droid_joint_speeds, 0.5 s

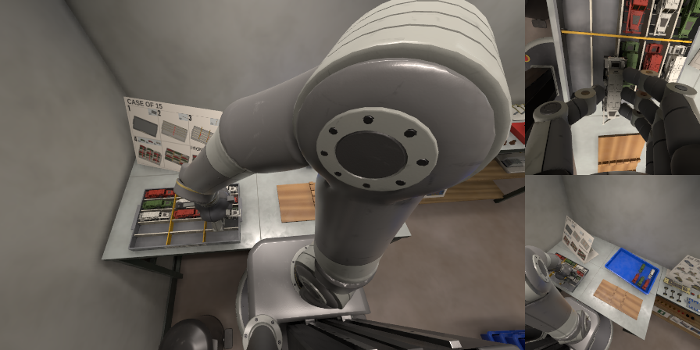R joints -38 6 18 139 -26 37 59, 285 277 107, 13 -1 -99, 99 2 13, 21, tips 0 -23 175, 30 22 178, 0 21 178, -30 21 178. Torso joints 695. Base. Head -5 57. Camera 9 152 770, 54 -4 -84, -8 -100 0

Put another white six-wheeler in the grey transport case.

[-0.08, 0.05, 0.03, -0.03, -0.07, 0.00, 0.19, 0.96, 0.000, 0.000, 0.000, 0.000, 0.000, 0.000, 0.000, 0.000, 0.000, 0.000, 0.000, 0.000, 0.000, 0.000, 0.000, 0.000, 0.00, 0.00]
